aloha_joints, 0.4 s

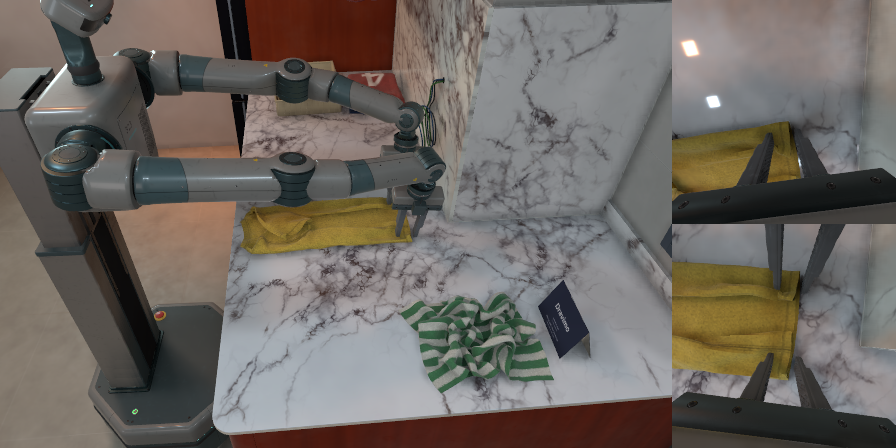R joints 84 -1 -97 22 105 -82 -68, 801 -55 16, -7 18 -98, 100 -1 -8, 38. L joints 86 5 -105 32 112 -79 -66, 796 86 16, -8 -17 -98, 100 1 -8, 38. Torso joints 735. Base. Camera 551 -1078 959, 4 75 -66, 100 -6 -1
[1.504, 0.088, -1.829, 0.550, 1.954, -1.372, -1.144, 0.30, 1.464, -0.012, -1.694, 0.388, 1.838, -1.423, -1.185, 0.30, 0.735, 0.000, 0.000, 0.000]

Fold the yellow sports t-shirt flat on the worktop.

[1.503, 0.092, -1.829, 0.559, 1.951, -1.364, -1.140, 0.18, 1.460, -0.024, -1.693, 0.361, 1.838, -1.426, -1.201, 0.19, 0.735, 0.000, 0.000, 0.000]
